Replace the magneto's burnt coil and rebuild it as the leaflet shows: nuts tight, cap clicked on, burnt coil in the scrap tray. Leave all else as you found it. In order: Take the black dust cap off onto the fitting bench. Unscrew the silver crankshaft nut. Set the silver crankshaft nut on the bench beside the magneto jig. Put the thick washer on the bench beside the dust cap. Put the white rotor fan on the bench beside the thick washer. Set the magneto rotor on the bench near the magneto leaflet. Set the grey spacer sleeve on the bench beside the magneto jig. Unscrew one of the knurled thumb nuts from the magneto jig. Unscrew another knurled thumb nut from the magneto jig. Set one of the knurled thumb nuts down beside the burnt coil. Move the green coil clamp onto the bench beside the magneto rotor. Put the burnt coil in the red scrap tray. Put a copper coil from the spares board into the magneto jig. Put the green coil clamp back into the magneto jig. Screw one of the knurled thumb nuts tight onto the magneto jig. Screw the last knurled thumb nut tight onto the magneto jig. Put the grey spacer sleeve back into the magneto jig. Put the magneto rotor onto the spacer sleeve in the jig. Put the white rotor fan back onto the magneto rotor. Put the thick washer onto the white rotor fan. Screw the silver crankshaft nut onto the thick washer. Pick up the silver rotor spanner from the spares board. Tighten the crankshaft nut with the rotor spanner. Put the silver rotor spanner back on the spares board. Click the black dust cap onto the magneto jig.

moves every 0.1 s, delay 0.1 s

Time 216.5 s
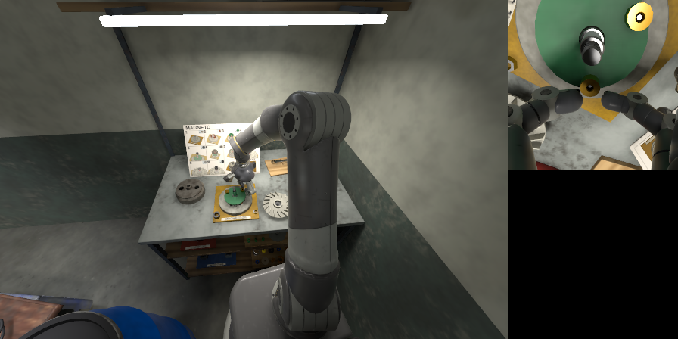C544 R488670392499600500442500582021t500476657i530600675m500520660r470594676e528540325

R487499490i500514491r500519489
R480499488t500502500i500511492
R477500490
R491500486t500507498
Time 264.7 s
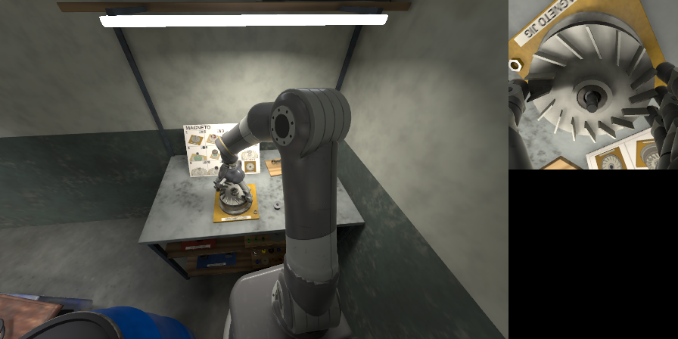C544 R477663381499600501415499553152t500408675i530585678m500588679r470585678e523535315

R500482500i500505500m500502499r500506500
R500478500499500499500t500501500
R500481500
R500487500
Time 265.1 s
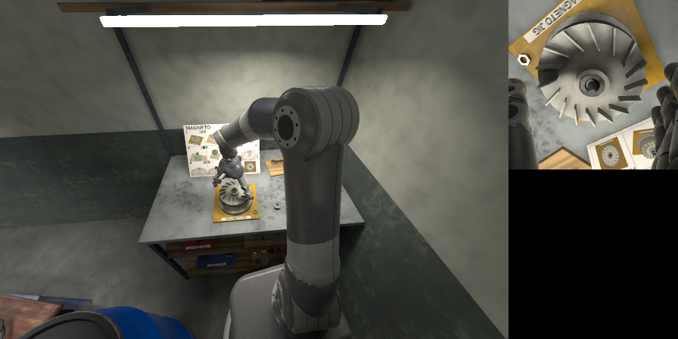C544 R477655381500600500415500553152t500407676i530590678m500590678r470590678e523533312

R500494500m500501500
hold
hold
hold
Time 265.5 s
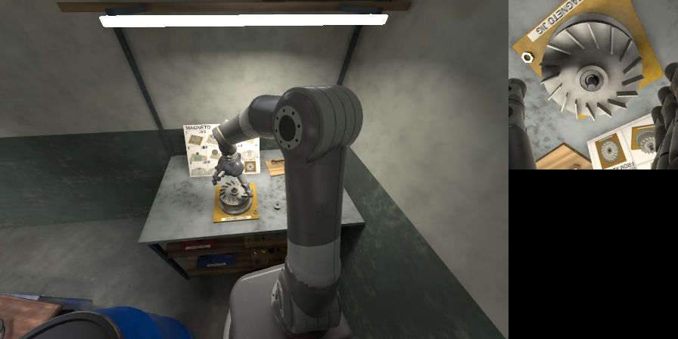C544 R477653381500600500415500553152t500407676i530590678m500591678r470591678e524532310

hold
hold
hold
R500501500
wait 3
Ri500502499r500502499
Ri500511495r500511495
Ri500517491r500521489
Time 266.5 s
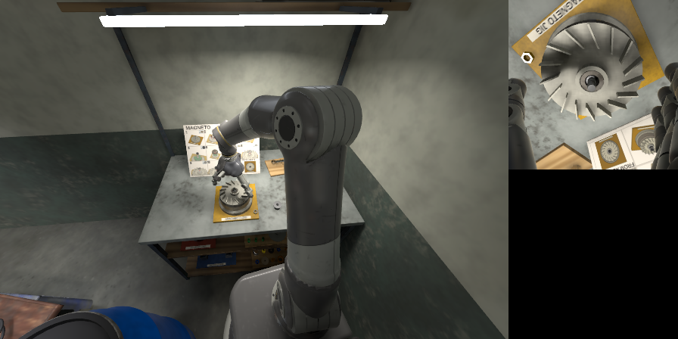C544 R477653381500600500415500553152t500407676i530591678m500591678r470591678e524532310

Ri500523487r500522488
Ri500519488r500516490
Ri500516489r500514490
Ri500512491r500510492
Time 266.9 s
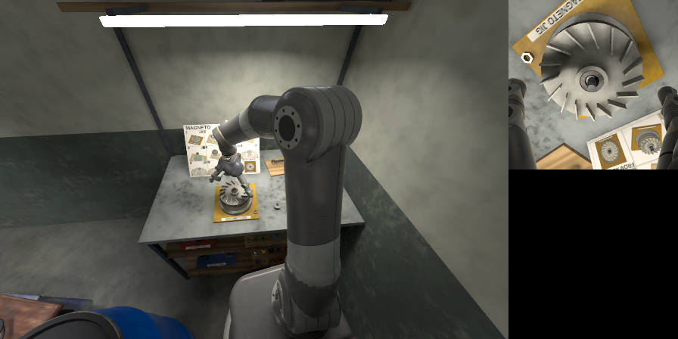C544 R477653381500600500415500553152t500407676i530615665m500591678r470614666e524532310

Rr500509492
Ri500504496
R501498500t500509500m500491500r500502498
R501495500t500512500m500488500
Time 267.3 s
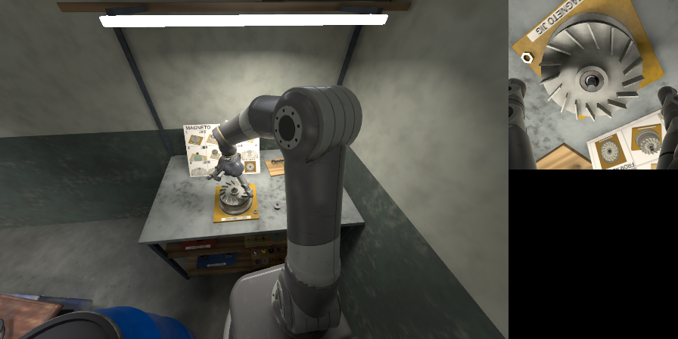C544 R477653381500600500415500553152t500407676i530623658m500591678r470621660e524532310

R504490500t500512500m500489500
R509485499500502500500t500510499m500490499
R519488497500504500500t500508500m500489500
R529499496500506500500t500507500m500489500
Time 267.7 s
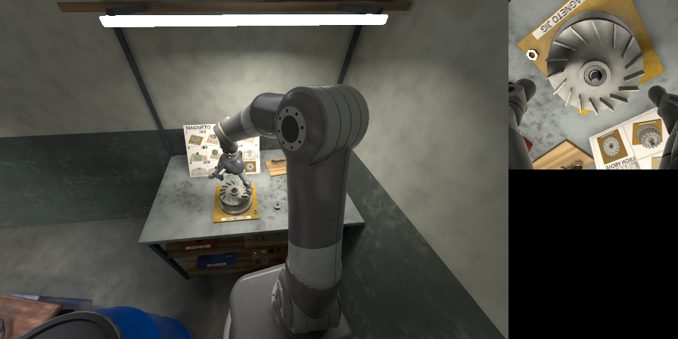C544 R480648381500600500416500554130t500422676i530619662m500575678r470622659e525530306

R535507496500508500500t500506500m500488500
R537510495499508500500t500507500m500488500
R537510494499508500500t500507500m500489500
R537511495500508499500t500508500m500488500
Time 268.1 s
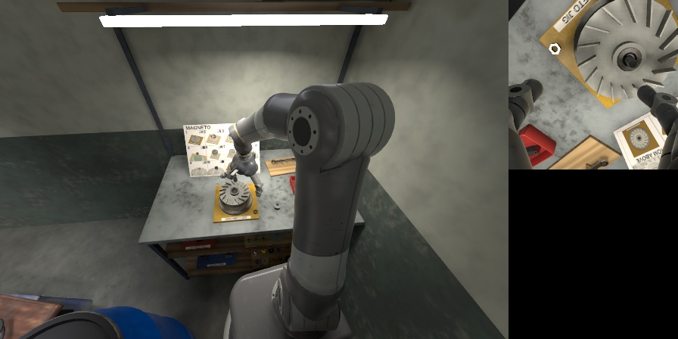C544 R496651378499600500423500564109t500429676i530619662m500561678r470622659e529529301

R537511495500508499500t500508500m500488500
R537511495500508500500t500509499m500488497
R537511495500508500500t500509499m500488491
R537511495500508500500t500509500m500488486
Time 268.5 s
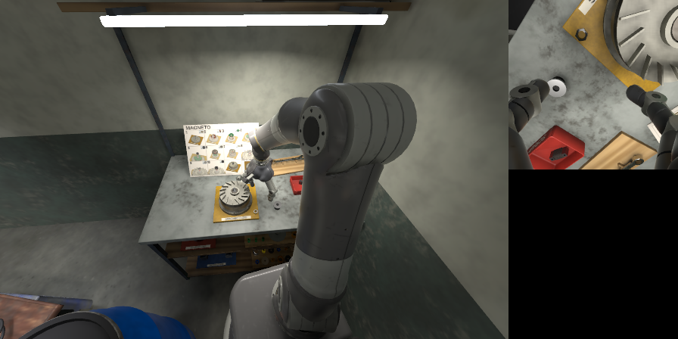C544 R512656376499600500431500573086t500438676i530619662m500547677r470622659e532528299

R535512495500508500500t500510500m500490485
R534515495500507499500t500510500m500496492
R527518496500505499500t500511495m500498495
R516521498500503500500t500512490
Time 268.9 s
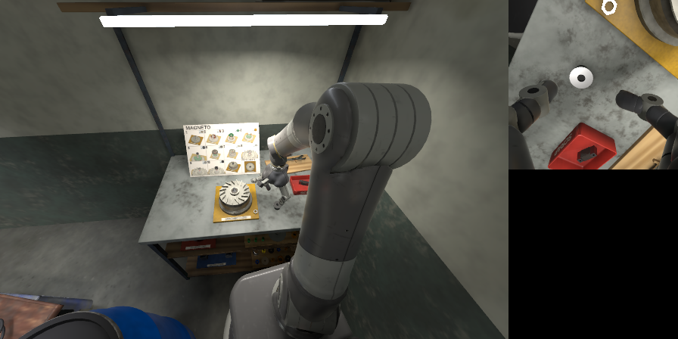C544 R528662374500600500440500580064t500448676i530619662m500535662r470622659e535528301

R507519499500502500500t500512485
R502513500t500510490m500498499r500502498
R500507500t500505500i500504497m500495498r500500499
R500502500t500500499i500505495m500501500r500502498
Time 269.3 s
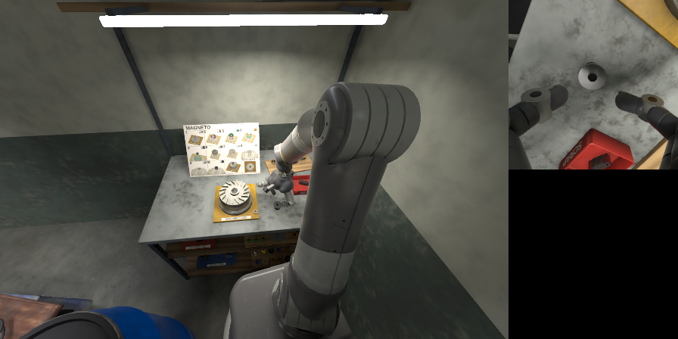C544 R531669373499600500442500582050t500461663i530619662m500534660r470622659e536530304

Rt500500495i500505495m500501500
Rt500500499i500502498m500498500r500504496
Rt500498500i500502498m500501501r500505496
R500503500t500500499
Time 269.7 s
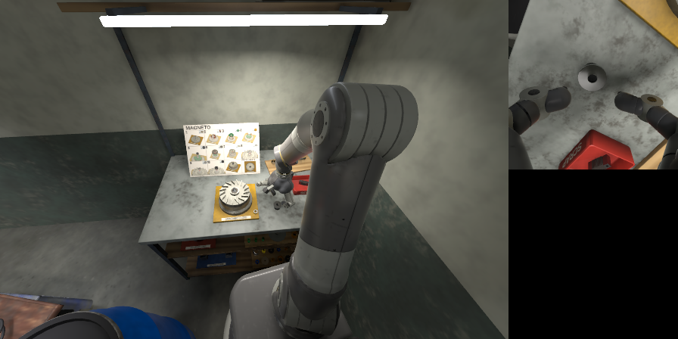C544 R531670374500600500442500582046t500463660i530624657m500533659r470620661e536530305

R500509500t500501497
R500517501t500501497r500504496e505506513
R500523501t500500498m500501500e506508518
R500522500e503508517
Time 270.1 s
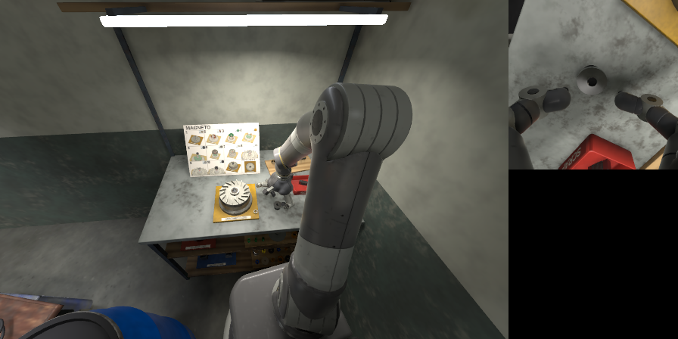C544 R531675374500600500442500582047t500464659i530624657m500534660r470622659e538532310

R499517500r500504496e501506512
R499510499r500503497e501504507
hold
hold
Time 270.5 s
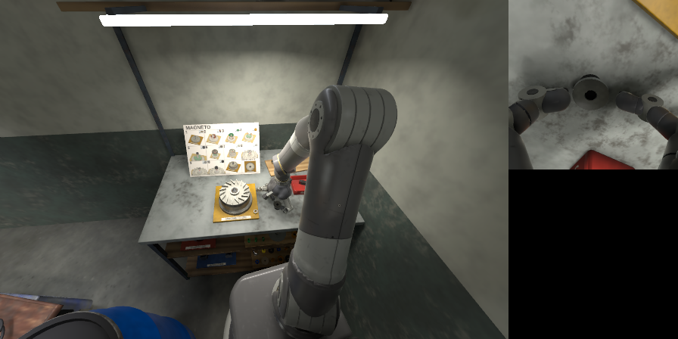C544 R530682374500600500442500582048t500463658i530624657m500535660r470621660e538534314

hold
Rt500504500m500495500
hold
Rt500504500
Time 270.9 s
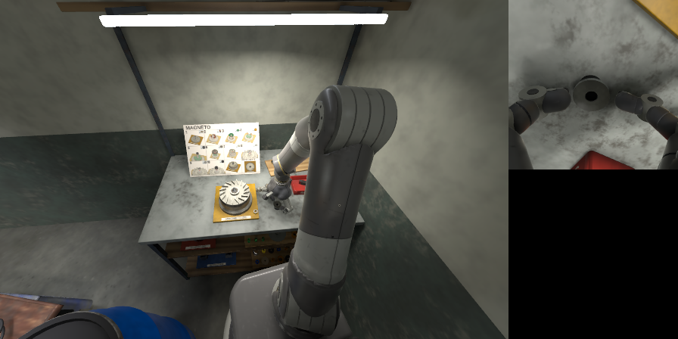C544 R530681374500600500442500582043t500465658i530624657m500532660r470621661e538534314

Rt500504500m500495500
Rt500506500m500495500
Rm500495500
Rt500504500m500495500
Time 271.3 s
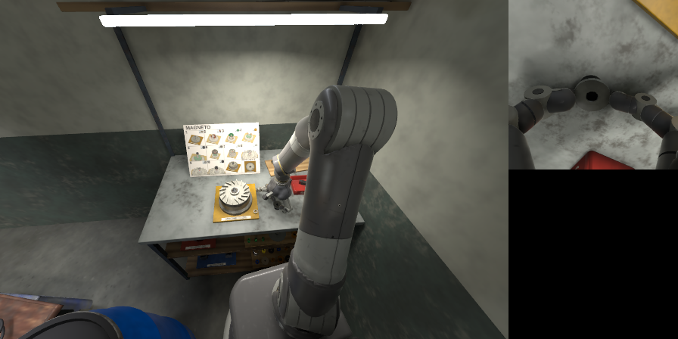C544 R530681374500600500442500582034t500470658i530624657m500527661r470621661e538534314

Rt500500499i500500501m500497498
Rt500501498i500496503m500494497r500501499
Rt500502498i500493506r500498501
R500500500t500504499i500493506r500497503
R500498500t500504499i500492506m500494499r500496503
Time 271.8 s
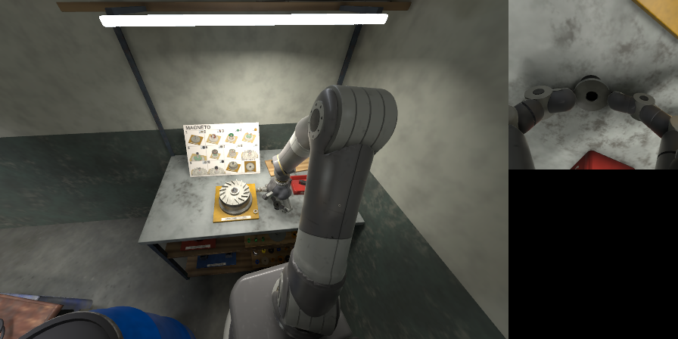C544 R530681374500600500442500582033t500469658i530620661m500526660r470617664e538534314

R500491500t500505498i500492506m500494498r500497502
R500480500i500492506m500493498r500495504
R501467500t500505498i500492505m500492497r500492505
R501455500i500492505r500492505
